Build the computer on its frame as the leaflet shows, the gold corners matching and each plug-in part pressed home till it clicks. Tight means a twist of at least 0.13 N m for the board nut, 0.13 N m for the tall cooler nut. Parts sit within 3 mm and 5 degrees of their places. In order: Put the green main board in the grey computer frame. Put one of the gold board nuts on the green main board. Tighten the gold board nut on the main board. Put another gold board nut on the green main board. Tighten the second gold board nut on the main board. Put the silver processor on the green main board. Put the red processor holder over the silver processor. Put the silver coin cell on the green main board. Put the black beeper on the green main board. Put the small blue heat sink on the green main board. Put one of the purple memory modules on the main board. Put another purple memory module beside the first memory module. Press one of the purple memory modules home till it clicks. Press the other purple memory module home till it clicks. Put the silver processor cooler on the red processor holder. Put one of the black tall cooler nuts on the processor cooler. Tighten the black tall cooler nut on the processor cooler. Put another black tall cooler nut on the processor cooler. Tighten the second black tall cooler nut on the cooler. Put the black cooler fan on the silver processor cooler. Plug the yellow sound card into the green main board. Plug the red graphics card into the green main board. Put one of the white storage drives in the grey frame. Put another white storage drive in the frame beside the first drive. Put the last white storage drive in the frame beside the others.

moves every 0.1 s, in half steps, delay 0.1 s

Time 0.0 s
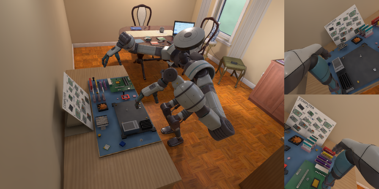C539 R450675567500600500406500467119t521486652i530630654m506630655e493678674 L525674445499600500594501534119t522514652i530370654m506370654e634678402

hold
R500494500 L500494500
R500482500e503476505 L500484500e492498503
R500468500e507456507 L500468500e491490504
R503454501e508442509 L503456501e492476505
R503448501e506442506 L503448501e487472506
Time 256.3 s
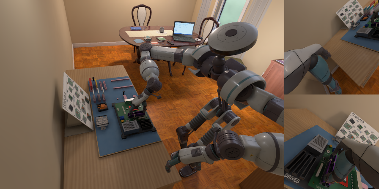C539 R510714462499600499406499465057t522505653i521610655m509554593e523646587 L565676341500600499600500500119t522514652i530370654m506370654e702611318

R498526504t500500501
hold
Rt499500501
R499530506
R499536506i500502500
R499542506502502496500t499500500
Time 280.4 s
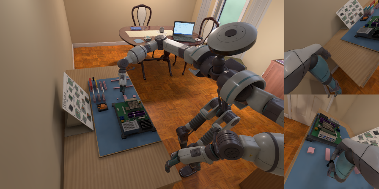C539 R477725535500600500497500400004t525540633i527573635m509555583e558638628 L565677341500600499600500500119t522514652i530370654m506370654e702611318

hold
R500496500
R500490500m500501498
R500480500
R500470500
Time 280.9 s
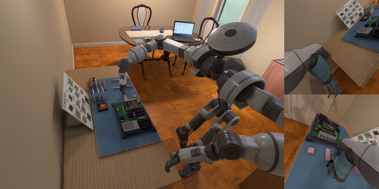C539 R477723535500600500497500400004t525540633i527573635m509555579e559638628 L565677341500600499600500500119t522514652i530370654m506370654e702611318

R502456489500504500500
R506446472500512500500
R511438443500524500500
R517436413500538500500
R521438393500546500500e485484491
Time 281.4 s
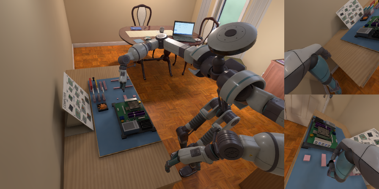C539 R478711527500600500485500401004t525540633i527573636m509556579e559636629 L565676341500600499600500500119t522514652i530370654m506370654e702611318

R522442390500548500500
R521446393498548501500
R521456393498548501500
R521464393498548501500
R522480398500546500500
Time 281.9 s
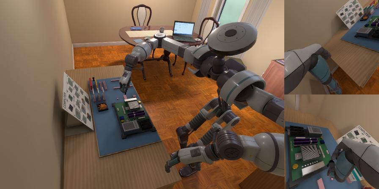C539 R484697499500600500445500416004t525540633i527573636m509556579e549634621 L565676341500600499600500500119t522514652i530370654m506370654e702611318

R519498404498544501500e436520441
R514522426498534501500e449526450
R510544453500522500500
R505554478500510500500
R503562493
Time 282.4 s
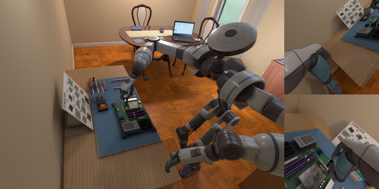C539 R488701480500600500423500436004t525540633i527573636m509556579e537639609 L565677341500600499600500500119t522514652i530370654m506370654e702611318

R501552502
R501540502
R500522500
hold
hold
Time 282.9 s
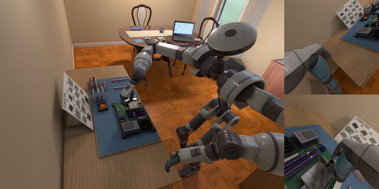C539 R488711480500600500423500436004t525540633i527573636m509556579e537643609 L565677341500600499600500500119t522514652i530370654m506370654e702611318

hold
R501502502494500499500
R499504503490500499500
R499504503492500498500
R498504501
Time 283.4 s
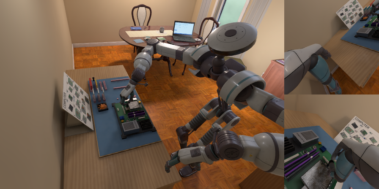C539 R488712480501600496423498436004t525540633i527573636m509556579e539643611 L565677341500600499600500500119t522514652i530370654m506370654e702611318

R499506498
R499508498
R500506500
R500506500
R501506502
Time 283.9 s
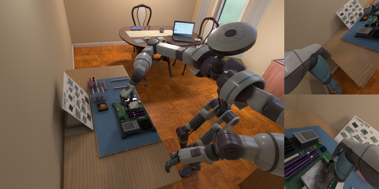C539 R488713480501600495423498436004t525540633i527573636m509556579e539644611 L565677341500600499600500500119t522514652i530370654m506370654e702611318

R500506500
R500504500
R502504499
hold
hold
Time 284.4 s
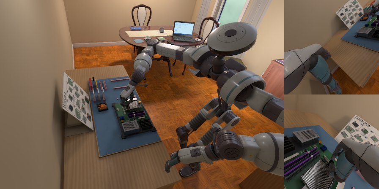C539 R488714480501600495423498436005t524539633i527573635m509556579e539645611 L565677341500600499600500500119t522514652i530370654m506370654e702611318

Rt500505498i501494497
Rt500502499i500498499
Rt500499500i500501500
hold
Rt500498500i500502500
Rt500497500i499504500m500499503
R498500501t500496500i499506500m500499507
Rt500498500m500500507
Rt500500501m500500508
Rt500501500m499500507
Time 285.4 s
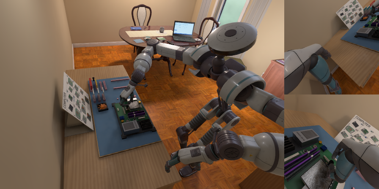C539 R488714480501600495423498436011t524536633i526580636m509555586e539645611 L565677341500600499600500500119t522514652i530370654m506370654e702611318

R500498500m499499506
R500488500
R500480500m500500502
R500482500
hold
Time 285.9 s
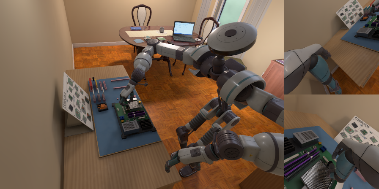C539 R488711480501600495423498436010t524537633i526580636m508554593e539644611 L565677341500600499600500500119t522514652i530370654m506370654e702611318

hold
hold
hold
R503494498503502498500t500498500i500502500
R508488497507502493500t500494500i499505499e486486485
R516484495514502484500t500491500i499508499e475478476
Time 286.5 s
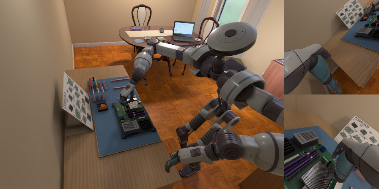C539 R489710480503600497423501437013t524535633i526582635m508554593e538643610 L565676341500600499600500500119t522514652i530370654m506370654e702611318

R522484493519502478500t500489500i499510500
R525488491524502475500t499489505i498511505
R525490491524502475500t498489511i498508509
R524494494523502476500t496490515i497511515
R520496494520502480500t498492514i498506514
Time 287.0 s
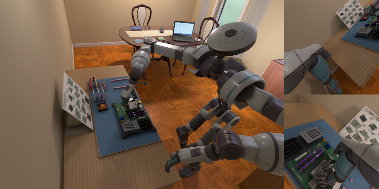C539 R496707479523596515424528441039t522517644i523598645m508554593e529639600 L565677341500600499600500500119t522514652i530370654m506370654e702611318

R514498496515500486500t501493509i499504508
R509500499509500492500t501496505i500504504
R505504516t502498502
R501510531t500499501
R494508528t500499500
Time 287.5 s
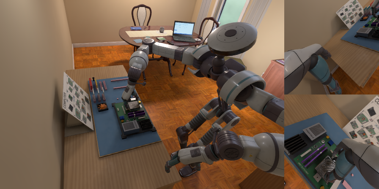C539 R498708482530593522426537444049t523511654i522607655m508554593e528639598 L565677341500600499600500500119t522514652i530370654m506370654e702611318

R488504515t499499500
R484504513
R484502515502502499500i497498499
R487502520i496497499
R492502524i496494500
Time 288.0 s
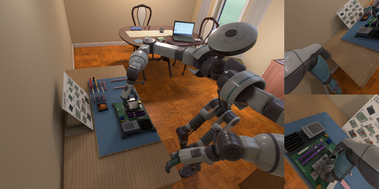C539 R496708484530593522427537443053t522510654i522613654m508554593e529639599 L565677340500600499600500500119t522514652i530370654m506370654e702611318

R499502524i497491500
R502502522i499489501
R492496522i501488501e509488513
R482490512i501488501
R474488474
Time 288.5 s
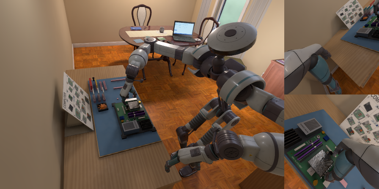C539 R493707490530593522426537444048t522509654i520602655m508554593e531637603 L565676341500600499600500499119t522514652i530370654m506370654e702611318

R484496439i501502500
R519502438i501505500
R551504465i501505500
R547506503i500503500
R521508529
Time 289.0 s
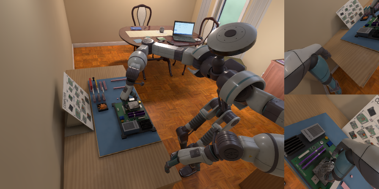C539 R498707480530593523426538444050t522510654i522605655m508554593e527638596 L564677340500600499600500500119t522514652i530370654m506370654e702611318

R498508530
R486504516
R482506512
R482504516e503492505
R486502523i497498499
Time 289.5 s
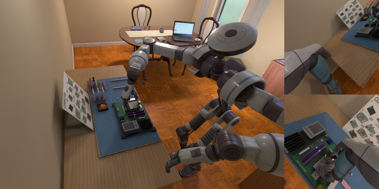C539 R496708483530593522427537442052t522510654i524610655m508554593e529638599 L565677340500600499600500500119t522514652i530370654m506370654e702611318

R492502524i496495500
R499502524i497491500
R501502523i499488501
R491496520i501487501
R480490510i501488501
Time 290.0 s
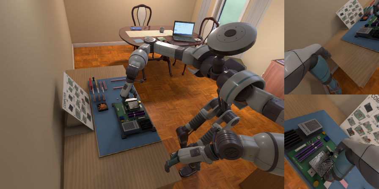C539 R494708489530593522426537444050t522509654i520606654m508554593e531638602 L564677341500600499600500499119t522514652i530370654m506370654e702611318

R474488474
R483494440i501502500
R519500440i501505500
R552504466i501505500e490498485
R547506503i500503500
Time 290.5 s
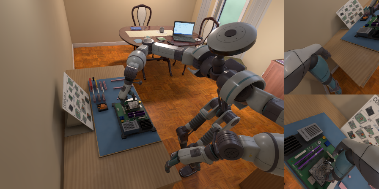C539 R496707479531592523427538444049t522510654i521605655m508554593e526638595 L564677340500600499600500500119t522514652i530370654m506370654e702611318

R520508527
R498510530
R486506516
R483504514
R484504515
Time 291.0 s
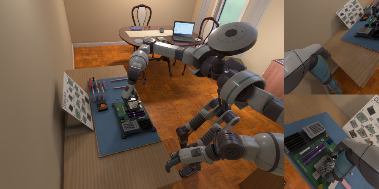C539 R497708483530593522427537442051t522510654i524608655m508554593e529638599 L565677340500600499600500500119t522514652i530370654m506370654e702611318

R485502521i496497499
R490502525
R497502525i497491500
R504502521i499489501
R506500513i501488501
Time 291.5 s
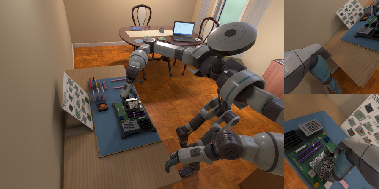C539 R495708488530593522426537444053t522510654i519611654m508554593e531638602 L564677341500600499600500499119t522514652i530370654m506370654e702611318

Ri501489501
Ri501490501
hold
hold
R492494505i502494500
